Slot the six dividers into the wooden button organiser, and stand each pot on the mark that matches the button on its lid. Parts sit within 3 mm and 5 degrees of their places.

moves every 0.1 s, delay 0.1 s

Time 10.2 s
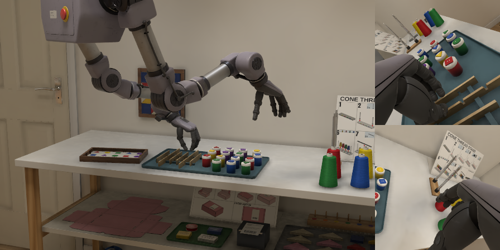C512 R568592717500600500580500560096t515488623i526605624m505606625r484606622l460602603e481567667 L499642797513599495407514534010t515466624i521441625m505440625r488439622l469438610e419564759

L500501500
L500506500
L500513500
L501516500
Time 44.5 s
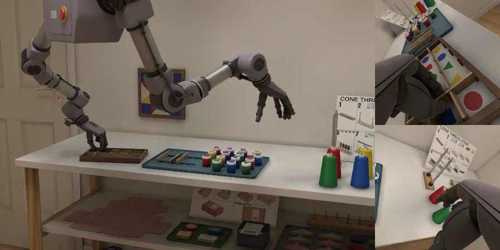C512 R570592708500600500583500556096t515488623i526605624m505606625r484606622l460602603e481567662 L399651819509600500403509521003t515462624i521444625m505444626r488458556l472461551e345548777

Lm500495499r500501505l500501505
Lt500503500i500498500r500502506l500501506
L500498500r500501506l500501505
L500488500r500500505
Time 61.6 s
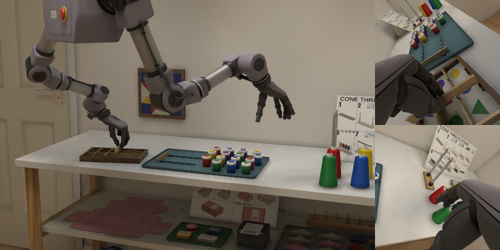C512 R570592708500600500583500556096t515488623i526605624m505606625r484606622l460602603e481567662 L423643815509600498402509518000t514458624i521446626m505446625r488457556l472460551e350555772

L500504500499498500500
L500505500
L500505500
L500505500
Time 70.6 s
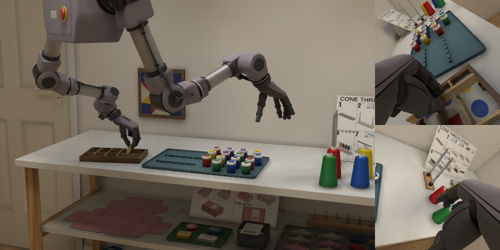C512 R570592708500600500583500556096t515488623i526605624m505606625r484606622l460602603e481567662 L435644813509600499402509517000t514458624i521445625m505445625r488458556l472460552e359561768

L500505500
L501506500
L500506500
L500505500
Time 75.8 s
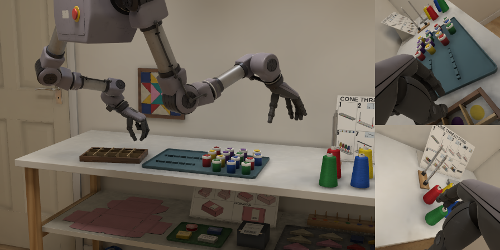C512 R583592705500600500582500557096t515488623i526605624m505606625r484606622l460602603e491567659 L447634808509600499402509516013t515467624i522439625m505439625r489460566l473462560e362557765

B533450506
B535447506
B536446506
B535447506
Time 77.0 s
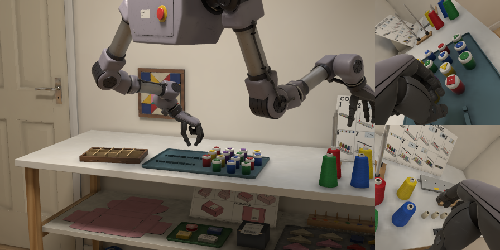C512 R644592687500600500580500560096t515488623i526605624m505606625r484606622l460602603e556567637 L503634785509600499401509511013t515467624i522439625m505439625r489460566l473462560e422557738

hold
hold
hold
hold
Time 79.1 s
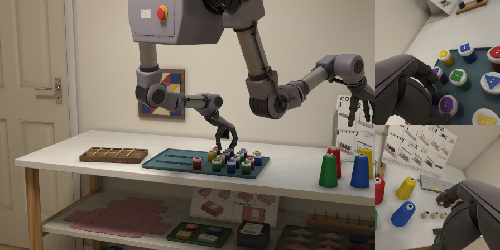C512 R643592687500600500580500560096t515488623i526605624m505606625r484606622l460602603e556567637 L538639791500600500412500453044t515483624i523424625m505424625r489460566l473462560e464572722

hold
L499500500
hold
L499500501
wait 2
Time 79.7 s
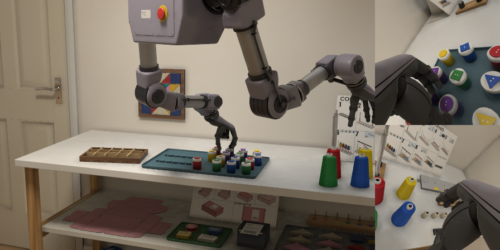C512 R643592687500600500580500560096t515488623i526605624m505606625r484606622l460602603e556567637 L538639791500600500412500453044t515483624i523424625m505424625r489460566l473462560e464572722

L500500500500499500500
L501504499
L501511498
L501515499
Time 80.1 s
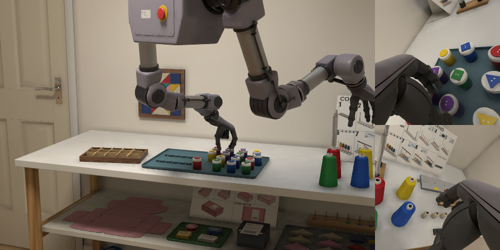C512 R643592687500600500580500560096t515488623i526605624m505606625r484606622l460602603e556567637 L538640791500600500412500452044t515483624i523424625m505424625r489460566l473462560e464572722

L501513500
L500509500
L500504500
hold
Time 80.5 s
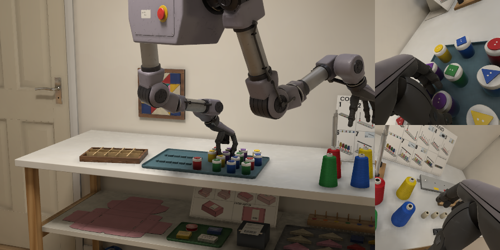C512 R644592687500600500580500560096t515488623i526605624m505606625r484606622l460602603e556567637 L538645791500600500412500452044t515483624i523424625m505424625r489460566l473462560e466572722

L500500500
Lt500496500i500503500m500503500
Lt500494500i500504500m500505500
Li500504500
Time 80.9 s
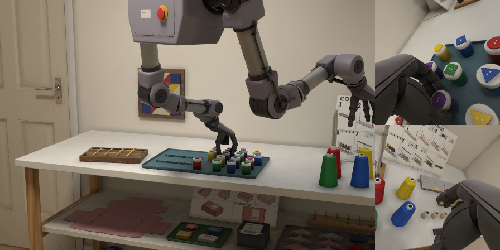C512 R643592687500600500580500560096t515488623i526605624m505606625r484606622l460602603e556567637 L538646791500600500412500452040t515481624i523425625m505425625r489460566l473462560e466572722

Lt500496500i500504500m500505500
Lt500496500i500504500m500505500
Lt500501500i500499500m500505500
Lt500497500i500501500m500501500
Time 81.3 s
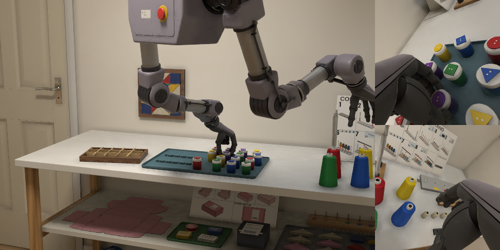C512 R643592687500600500580500560096t515488623i526605624m505606625r484606622l460602603e556567637 L538646791500600500412500452032t515477625i523429625m505431625r489460566l473462560e466572722

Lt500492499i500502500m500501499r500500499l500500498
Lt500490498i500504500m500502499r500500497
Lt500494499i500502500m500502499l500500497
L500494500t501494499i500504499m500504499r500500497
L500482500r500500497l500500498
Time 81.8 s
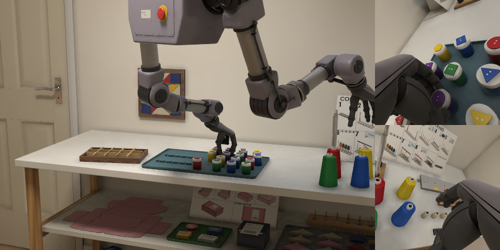C512 R643592687500600500580500560096t515488623i526605624m505606625r484606622l460602603e556567637 L538646791500600500412500452031t515476624i523429626m505430625r489460563l473462558e466572722

L500471500t501491498i500506499m500506498l500500498
L500464500500499500500r500500497l500500498
L495468501500497500500t500490498l500500498
L487477503500494500500t500489498r500499497l500499498
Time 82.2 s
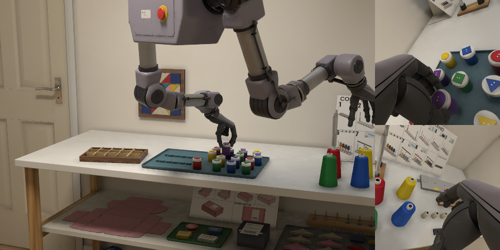C512 R643592687500600500580500560096t515488623i526605624m505606625r484606622l460602603e556567637 L538634791500600500412500452031t515476624i523430625m505431625r489460560l473462555e463573721

L474486506500490500500t501488497i500506498m500506498l500499498
L462494509500488501500l500499498
L453498511500486500500i500506499r500499499l500499498
L450500511500485500500
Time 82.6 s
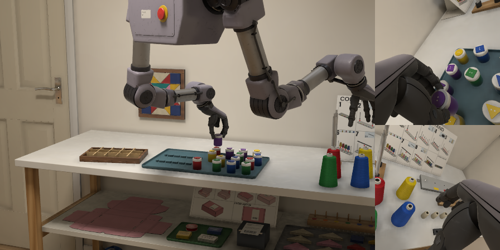C512 R644592687500600500580500560096t515488623i526605624m505606625r484606622l460602603e557567637 L527627793500600500420500440030t515476624i523430625m505431625r488459557l473461552e451572721

L448500511500484500500
L448500512500484500500r500499499l500499499
L447500512500484500500
L447500512500484500500
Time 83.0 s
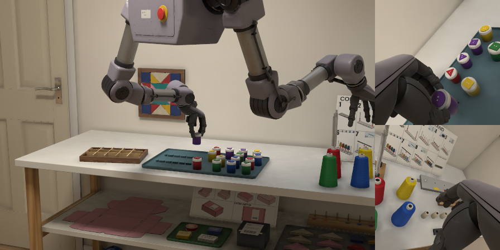C512 R644592687500600500580500560096t515488623i526605624m505606625r484606622l460602603e557567637 L504627798500600500436500423030t515476624i523430625m505431625r488458556l472460551e431566724

L448501511500484500500
L448500512500484500500
L447500512500484500500
L447500512500484501500
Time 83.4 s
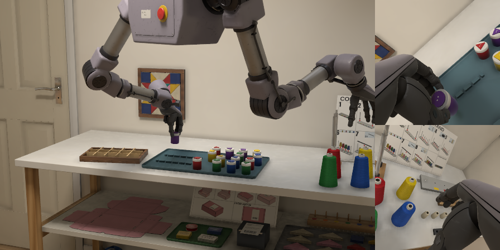C512 R644592687500600500580500560096t515488623i526605624m505606625r484606622l460602603e557567637 L481627804500600500457500410030t515476624i523430625m505431625r488457556l472460550e413554729

L449500511500484500500
L448500511500484500500
L451500511500485500500
L457501510500486500500
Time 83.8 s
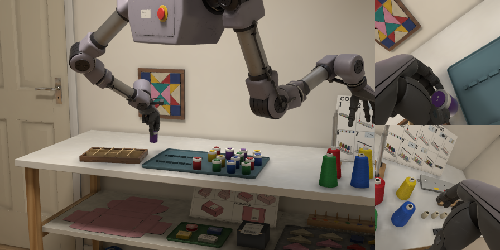C512 R643592687500600500580500560096t515488623i526605624m505606625r484606622l460602603e556567637 L458627809500600500479500402030t515476624i523430625m505431625r488457556l472460550e400539735

L468504507500489500500
L479510504500493500500
L490512502500496501500
hold
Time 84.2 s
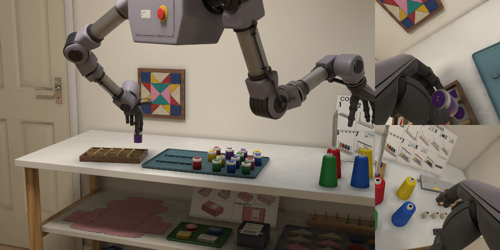C512 R643592688500600500580500560096t515488623i526605624m505606625r484606622l460602603e556567637 L443629812500600500496500400030t515476624i523430625m505431625r488457556l472460550e397533738

hold
hold
hold
hold
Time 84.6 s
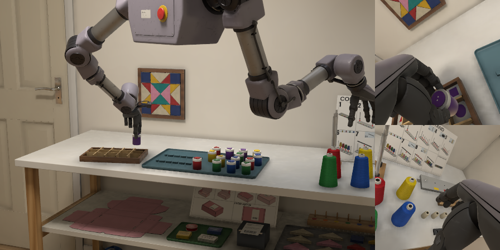C512 R643592687500600500580500560096t515488623i526605624m505606625r484606622l460602603e556567637 L442631812499600500497500400030t515476624i523430625m505431625r488457556l472460550e398535737

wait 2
L500510500
L499520500
L499525499
L499525500501500500500
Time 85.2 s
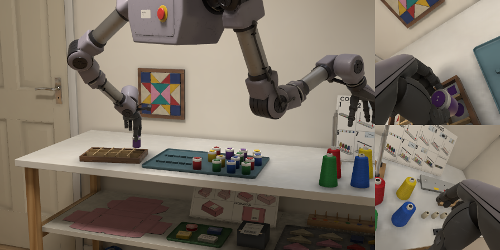C512 R643592687500600500580500560096t515488623i526605624m505606625r484606622l460602603e556567637 L442635812500600500497500400030t515476624i523430625m505431625r488457556l472460550e401540734

L500520500
L500514499
L500507500
L500502500
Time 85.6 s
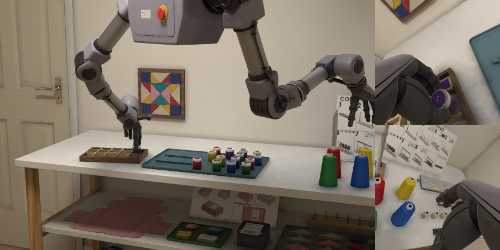C512 R644592687500600500580500560096t515488623i526605624m505606625r484606622l460602603e556567637 L442644812500600500497500400030t515476624i523430625m505431625r488457556l472460550e407549730

hold
hold
hold
hold
Lt501491498i500505499m500504499
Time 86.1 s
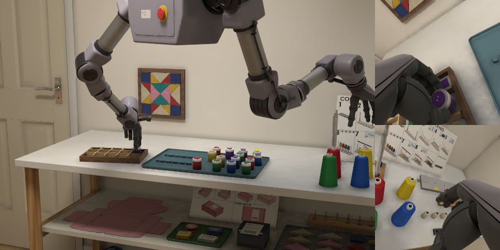C512 R643592687500600500580500560096t515488623i526605624m505606625r484606622l460602603e556567637 L442645812500600501497501400030t515476624i523430625m505431625r488457556l472460550e408550730

L500501500t500497500i500502500m500501500
Lt500501500i500499500m500499500
hold
Li500499500m500499500
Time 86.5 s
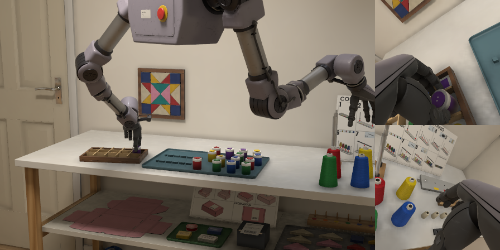C512 R643592687500600500580500560096t515488623i526605624m505606625r484606622l460602603e556567637 L442645812500600501497501400033t515478624i523429626m505430625r488457556l472460550e408550730

L500500500t500501500i500499500m500499500
Lt500503500i500497500m500497500
Lt500506500i500495500m500494500r500501503l500501503
Lt500504500m500495500r500501505l501502505
Li500498500r500501505l501503506
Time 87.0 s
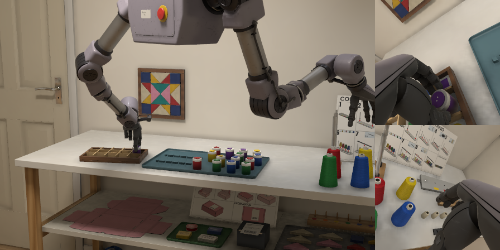C512 R643592687500600500580500560096t515488623i526605624m505606625r484606622l460602603e556567637 L442645812500600501497501400039t515480624i523426626m505426625r488458556l472460551e408550730

L500498500r500501506l500501505
L500488500r500501505l500500504
L501477500r500501504
L508476497500504500500
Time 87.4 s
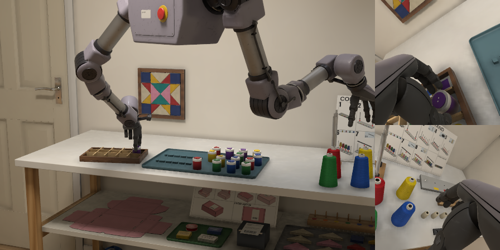C512 R644592687500600500580500560096t515488623i526605624m505606625r484606622l460602603e556567637 L442643812500600501497501400044t515483624i523424626m505423625r489459564l473462558e406548730

L519481492499508499500
L532488487499512500500
L542494484500514500500
L548499480500515500500
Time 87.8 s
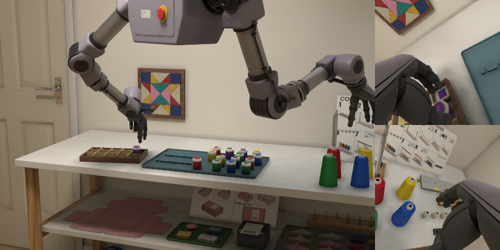C512 R643592688500600500580500560096t515488623i526605624m505606625r484606622l460602603e556567637 L450634809500600500486500401044t515483624i523424626m505423625r489460565l473462559e401542732

L550500479500516500500
L551500480500516500500
L550500481500516499500
L549500480499516499500
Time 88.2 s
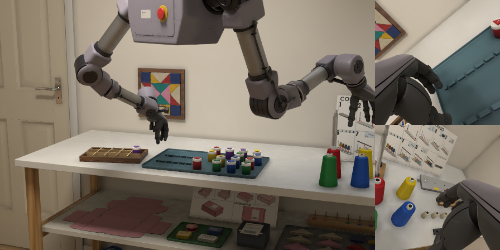C512 R643592687500600500580500560096t515488623i526605624m505606625r484606622l460602603e556567637 L472634800499600501463500407044t515483624i523424626m505423625r489460566l473462559e410553724

L550500479499516500500
L550500480500516500500
L550500480500517500500
L549500480500516500500
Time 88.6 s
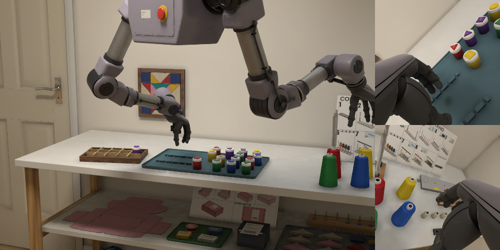C512 R643592687500600500580500560096t515488623i526605624m505606625r484606622l460602603e556567637 L494634791500600500442500419044t515483624i523424626m505423625r489460566l473462559e423564716

L550500480500516500500
L550500480500516500500
L548500481500516500500
L542502483499514500500
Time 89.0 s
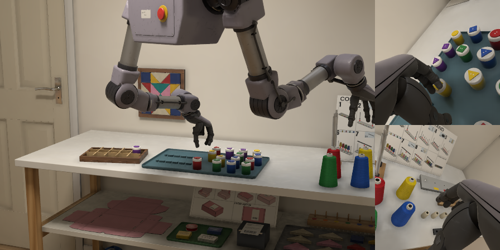C512 R644592687500600500580500560096t515488623i526605624m505606625r484606622l460602603e556567637 L516634782500600501424500435044t515483624i523424626m505423625r489460566l473462559e441571710

L533505486499511500500
L521511492500508500500
L511516496500506499500
L504512498
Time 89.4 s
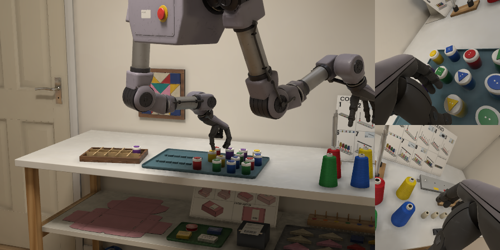C512 R644592687500600500580500560096t515488623i526605624m505606625r484606622l460602603e556567637 L531636776499600500414500450044t515483624i523424626m505423625r489460566l473462559e455574707

L500504500500501500500
hold
hold
hold
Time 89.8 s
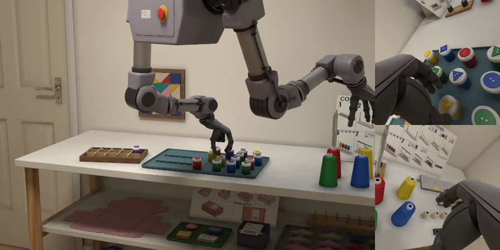C512 R643592687500600500580500560096t515488623i526605624m505606625r484606622l460602603e556567637 L532639776500600500412500452044t515483624i523424626m505423625r489460566l473462559e456574708

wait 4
L500507499500505500500
L499513499500510500500
L499514500500507500500
L500513500
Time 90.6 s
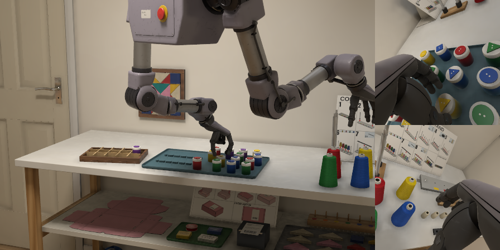C512 R644592687500600500580500560096t515488623i526605624m505606625r484606622l460602603e556567637 L532642775500600500409500459044t515483624i523424626m505423625r489460566l473462559e456574710

L501508499
L500502500
hold
Lt500496500i500504500m500504500
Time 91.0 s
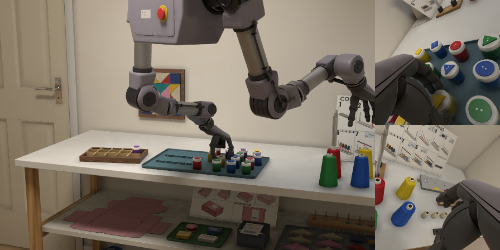C512 R643592687500600500580500560096t515488623i526605624m505606625r484606622l460602603e556567637 L532646775500600500408500461044t515483624i523424626m505423625r489460566l473462559e457574711

Lt500495500i499506500m500505500
Lt500495500m500505500
Lt500496500i499506500m500505500
Lt500496500i499506500m500505500
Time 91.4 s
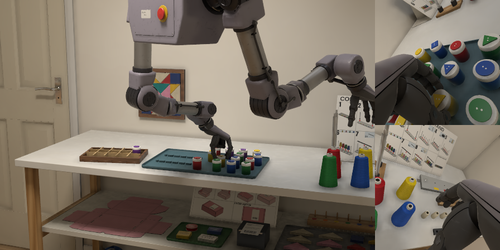C512 R643592687500600500580500560096t515488623i526605624m505606625r484606622l460602603e556567637 L532646775500600500408500461034t515478624i523429626m505429625r489460566l473462559e457574711

Lt500501500i500501500m500505500
Lt500499500i500503499m500501500
Lt501494499i500504499m500501499
Lt501488498i499506499m500502499r500500497l500500498
Lt501487498m500504499
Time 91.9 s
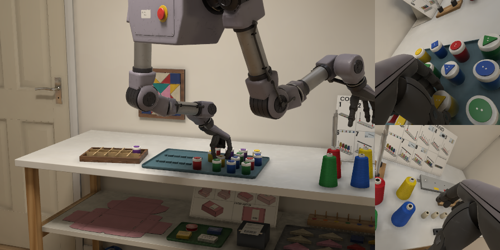C512 R643592687500600500580500560096t515488623i526605624m505606625r484606622l460602603e556567637 L532646775500600500408500461032t515479625i522431626m505432625r489460566l473462559e457574711

L500493500i499507499r500500497l500500498
L500480500i499508498m500505498r500500497l500500498
L500470500500499500500l500500498
L500465500500498500500r500500497l500500498
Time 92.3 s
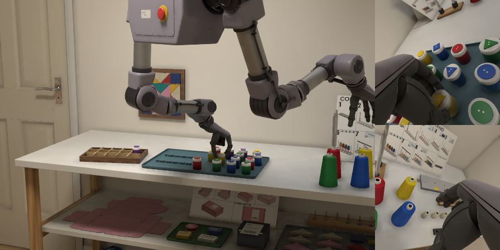C512 R643592687500600500580500560096t515488623i526605624m505606625r484606622l460602603e556567637 L532642775500600500408500461030t515477625i522431626m505432625r489460562l473462557e456574710

L494467501500494500500t501487497r500499497l500500498
L484477504500487500500l500499498
L475488506500483500500r500499498l500499498
L471495507500482500500r500499498l500499498
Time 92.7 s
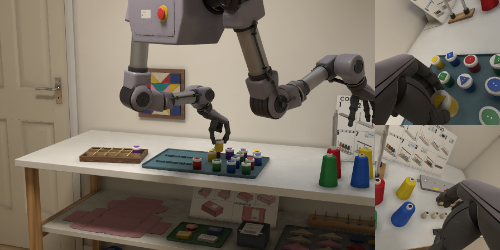C512 R644592688500600500580500560096t515488623i526605624m505606625r484606622l460602603e557567637 L529628776500600500413500451030t515477625i522432626m505432625r488459558l473462554e451573708

L469498508500481500500
L468500508500481500500
L467501508500481500500r500499499l500499499
L468501507500481500500
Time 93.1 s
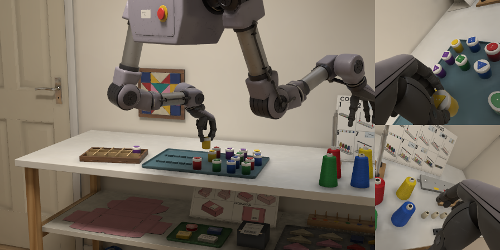C512 R644592687500600500580500560096t515488623i526605624m505606625r484606622l460602603e556567637 L515627779500600500430500428030t514477625i522431626m505432625r488458556l472461552e440571706

L468500507500481500500
L468500508500482501500
L468500508500481501500
L469500507500481500500
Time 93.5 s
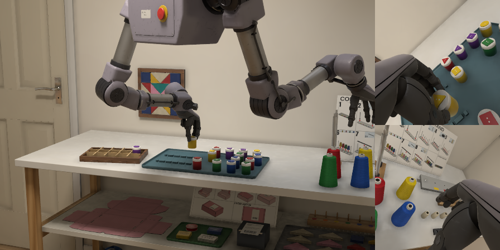C512 R643592687500600500580500560096t515488623i526605624m505606625r484606622l460602603e556567637 L501627783500600500453500412030t514477625i522431626m505432625r488457555l472460551e430568706

L469500507500481500500
L468500508500481500500
L468500508501481500500
L468501507501481501500
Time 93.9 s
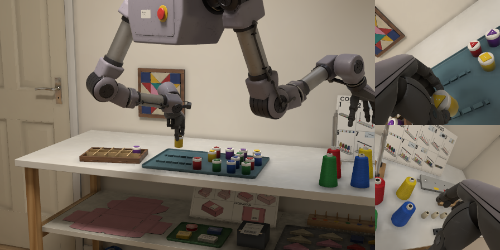C512 R644592687500600500580500560096t515488623i526605624m505606625r484606622l460602603e556567637 L487627786501600500481500402030t514477625i522431626m505432625r488457555l472460551e421563709

L468501507500481501500
L468500508500481500500
L467500508500481500500
L468500508500482500500
